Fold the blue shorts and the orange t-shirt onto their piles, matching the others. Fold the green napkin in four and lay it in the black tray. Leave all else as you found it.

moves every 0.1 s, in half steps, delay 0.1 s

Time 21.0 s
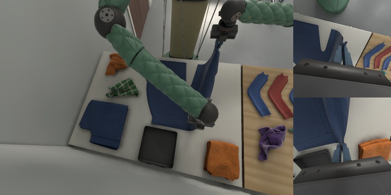C568 R537694285507600499598493479007e448594367 L571669388507600498598493479007e687647416

R472480508499500491500 L449472515501500492500e450478400
R474482509499500491500 L451476514501500492500e452460388
R472486508499500491500 L450478511499500491500e446448380
R472488508498500493500 L448480513499500491500e440446384
R468486509499500491500 L441482515499500491500e426446388
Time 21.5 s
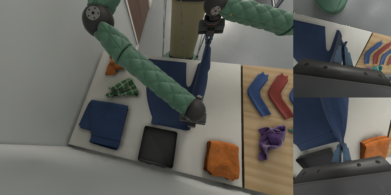C568 R530690287514599497597485479007e436593371 L558663391515599496597485479006e672641388

R461486511497500489500 L431482518499500491500e410444387
R459492510497500489500 L425488518499500489500e399448396
R458496512497500489500 L425496518499500489500e393456414
R461500511497500489500 L427504519499500489500e394466431
R463502511497500489500 L429510519499500489500e398472444
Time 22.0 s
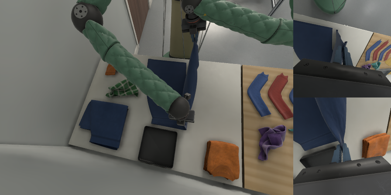C568 R521689288523597495595477480007e424594377 L542661394523597495595476479006e646628362

R465504510497500489500 L431516518499500491500e401466449
R463506509497500489500 L434520517497500491500e397454448
R465510510497500489500 L434522517497500489500e396444446
R466510508497500489500 L436524515499500489500e395440454
R467514511497500489500 L438528516499500489500e398438459
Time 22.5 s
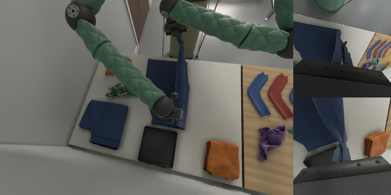C568 R510691291534594493592466480007e414598385 L522667399534594492592465480006e617619348

R468512509497500491500 L443532515499500491500e397436467
R472514510497500491500 L445534514499500491500e395434473
R475516507497502489500 L450534513499500489500e397436480
R477518507497502489500 L452536512497500489500e397438488
R477518507497500489500 L454538513497500491500e402452498
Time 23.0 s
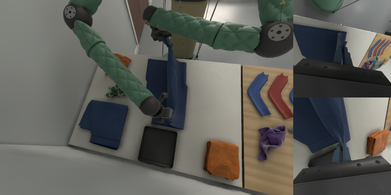C568 R502696293543590491588456481006e406603392 L507676402543590491588456481006e588602340

R477518507497500489500 L457542511499500491500e419484510
R479520506497500489500 L458544512499500491500e431506518
R479522506497500491500 L461546511499500491500e422494519
R482522505497500491500 L463548511499500491500e424496522
R484524505497500489500 L463548509497500489500
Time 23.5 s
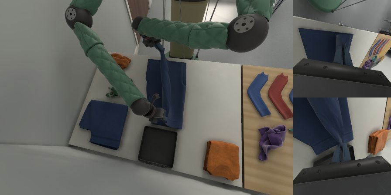C568 R495702294551585489583447482006e402609399 L495689404552585489583447482006e564597343

R484526505497500489500 L465552510497500489500
R486526506498500493500 L470552507498500493500
R488524505499500496500 L477552507499500497500
R492522504 L481548507
R492522504 L486546506e478526522
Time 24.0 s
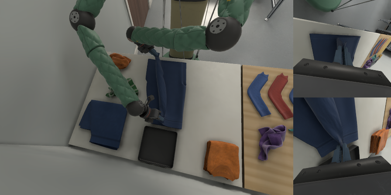C568 R491709295558581488579441483006e402616404 L487702406558581488579441483006e551604351

R497514503 L490530505
R499504502
L501500503
hold
hold
hold
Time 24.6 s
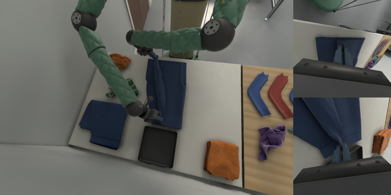C568 R490713295558581488579441483006e403618405 L484709407557581487579441483006e548608354

hold
R504496499 L506498502
hold
R506496500
hold
hold
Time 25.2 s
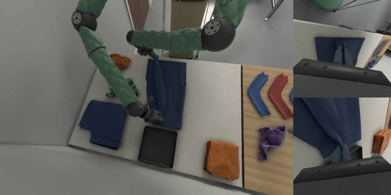C568 R490713295558581488579441483006e403619405 L485709407557581487579441483006e548608354

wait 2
R502496501
hold
R502498501 L501498503
R501500503 L499504504
R501504503 L496512505
R499508502 L492518506
R499512504 L492522506
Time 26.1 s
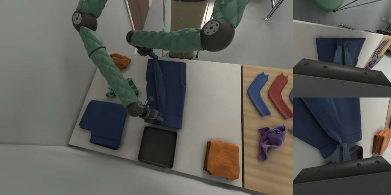C568 R490714295558581488579441483006e403619405 L484711407557581487579441483006e547609355

R499512504 L491522508
R501510504 L491520508
R501508503 L491516508
R501506503499502502500 L494514506
R501502503500502506500e516496482 L499506504503500505500
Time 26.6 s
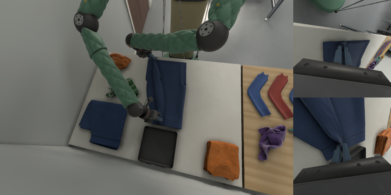C568 R489717296558581488579441483006e404621406 L481717408557581487579441483006e545613359

R504498501503500511508 L504500501503500511508
R506496500505500518500 L506498500505500518500
R508498501505500523510 L508498502505500523512
R506496500505500525500 L508496501505500525500e543492476
R508494501505500525510 L508496501505500525510e543492476
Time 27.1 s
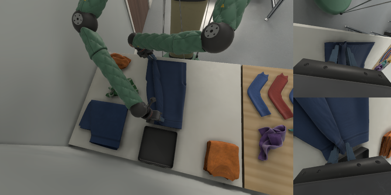C568 R490718296548587490585451481024e406616400 L481718408548587490585451481024e551613356

R508494502504500527500 L506496500504500527500e549496478
R506494502504500527510 L506496502504500527510
R504494499504500527500 L506496502505500525500
R506496502505500523504 L506496500505500523504
R504494501505500518500 L504496499505500518500
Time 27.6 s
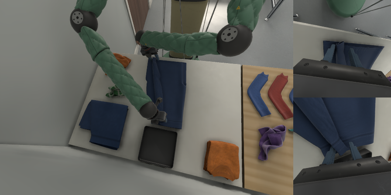C568 R491718295527596494594473479044e411608392 L483717408527596494594473479044e563612350

R504496501502500513500 L504496501503500511500
hold
L501498503499500502500
hold
hold
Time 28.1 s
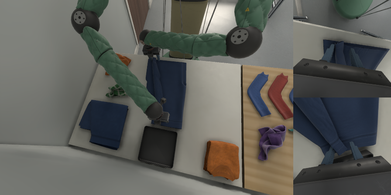C568 R492717295517598496596482479048e414606388 L483717408517598496596482479048e569612348

hold
hold
hold
R503498503501500503500 L504498501501500503500
R505500504503500505500 L504502501501500504500
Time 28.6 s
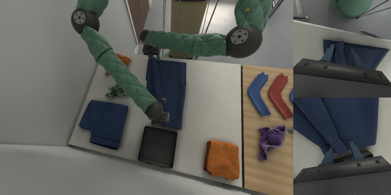C568 R492718295517598496596482479048e414606388 L483717408517598496596482479048e570612348

R507502504501500509500 L506504500501500509500
R509502505503500511500 L506506500503500511500e525502493
R509504505503500516500e540498475 L505506497504500514500
R505504506503500518500e540494475 L503506499503500516500
R500502506501500515500 L500504500501500515500
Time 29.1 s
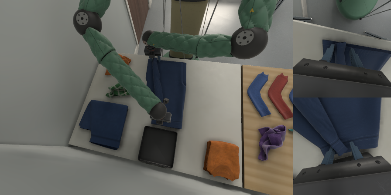C568 R493719296509600498597491479048e418605385 L484719407509600498597491479048e575613347

R498498506503500511500 L497500503502500513500
R489498507502500507500 L488498505
R481496508 L482498505
R471496512 L473498506
R469496511 L468496507
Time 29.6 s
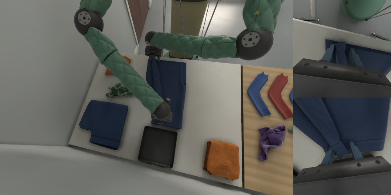C568 R491720297500600500598500478048e420603383 L481720408500600500598500479048e578615347

R470496509 L468496507e475502507
R470496509 L473496506e475500505
R472496508 L475496507e477500505
R474496509 L474496509e479504508
R472496508 L475496507e479504508
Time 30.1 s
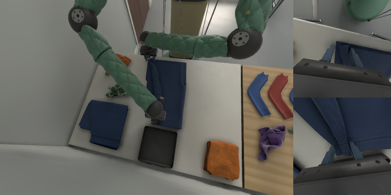C568 R483720299500600500598500478048e414602386 L474720409501600500598499479048e571615349

R472496508 L474498509e479504508
R475496507 L472496508e478504510
R475496507 L475496507e481504508
R477496507 L479498506e481502507
R481496507 L484498505
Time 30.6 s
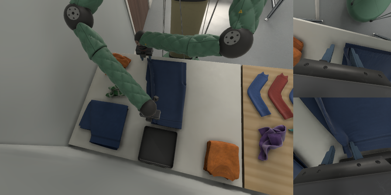C568 R475719301500600500598500479048e409601389 L466719411501600500598499479048e565616352

R488496505 L489496503
R492496504 L492496504
hold
R499496502
L502498501
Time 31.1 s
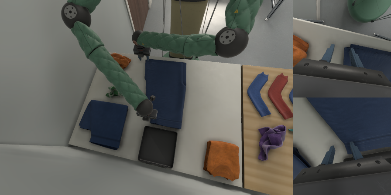C568 R471719301500600500598500478048e406600391 L462719411501600500598499479048e562617353

hold
R502496501500500500505 L502496501
R501490503 L504490499499504502500
R503482503500500500512 L508482494499508502500
R503472505e504490493 L514472488500512500500
R503466505499500502508 L519464481500516500500
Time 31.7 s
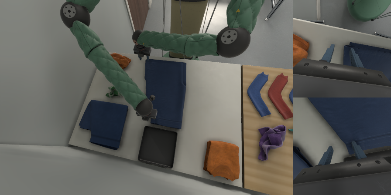C568 R471717302501600500598499478060e406600391 L463717410500600500597500475048e563615352

R503462503 L525454474500522500500
R505464506500500500508 L530452472500526500500e522450469
R503464505 L534456467500530500500e525446468
R503464505500500500504 L540466460500534500504e533446469
R503470505 L545480458500534500500
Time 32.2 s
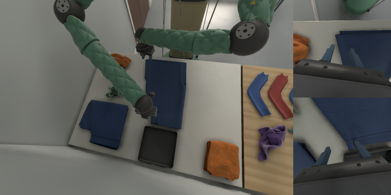C568 R471709303500600500598500479080e402594392 L470707402500600500588500453048e569603345

R501476504 L549490453500534500508
R503486505 L554498450501536498500
L556498449500536500504e545460479
L561498448500536500500
L561498446500534500504
